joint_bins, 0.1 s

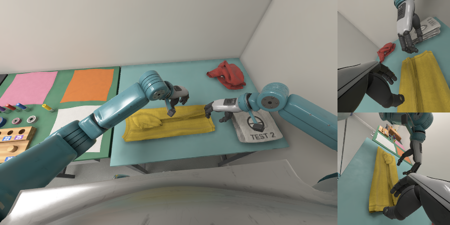R joints 9 61 -23 125 67 -57 -20, 360 -235 83, 1 0 -100, 53 85 0, 40, tips 15 20 124, 21 74 125, 4 74 125. L joints 47 7 -61 97 33 -72 13, 434 -83 93, 0 0 -100, -58 82 0, 40, tips 15 -19 124, 21 -75 125, 4 -74 125. Torso joints 339. Base. Head -6 60. Camera 123 -7 578, 50 -5 -87, -10 -99 0

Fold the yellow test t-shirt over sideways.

133 127 125 124 138 124 112 106 128 128 128 128 128 128 128 128 128 134 120 126 113 139 133 113 107 128 128 128 128 128 128 128 128 128 128 128 128 128 128 128
